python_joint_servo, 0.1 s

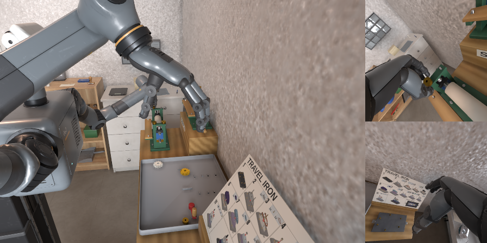R joints 39 121 11 120 110 -97 62, 412 -331 590, 0 0 -100, 91 -42 0, 96, tips 17 -13 122, 29 106 123, 6 107 125, -18 107 121. L joints 8 45 25 89 13 -87 44, 463 689 196, 1 -1 -100, -39 -92 0, 29, tips 17 -24 123, 26 -69 125, 6 -69 124, -13 -40 67. Torso joints 756. Base. Camera 339 -730 775, 20 88 -44, 97 -22 1
right.servo_j([0.674, 2.118, 0.185, 2.092, 1.925, -1.691, 1.078])
right.gripper.move(0.096)
right.move_thumb(0.017, -0.013, 0.122)
right.move_index(0.029, 0.106, 0.123)
right.move_middle(0.006, 0.107, 0.125)
right.move_ring(-0.018, 0.107, 0.121)
left.servo_j([0.134, 0.788, 0.439, 1.547, 0.226, -1.524, 0.768])
left.gripper.move(0.029)
left.move_thumb(0.017, -0.024, 0.123)
left.move_index(0.026, -0.069, 0.125)
left.move_middle(0.006, -0.069, 0.124)
left.move_ring(-0.013, -0.040, 0.067)
torso.move(0.756)
base.move(0.000, 0.000, 0.000)

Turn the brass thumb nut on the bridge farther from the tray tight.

right.servo_j([0.673, 2.119, 0.186, 2.092, 1.926, -1.690, 1.078])
left.servo_j([0.304, 0.762, 0.348, 1.380, -0.021, -1.727, 1.165])
left.gripper.move(0.028)
left.move_thumb(0.017, -0.026, 0.123)
left.move_index(0.025, -0.067, 0.124)
left.move_middle(0.006, -0.067, 0.124)
left.move_ring(-0.013, -0.040, 0.066)
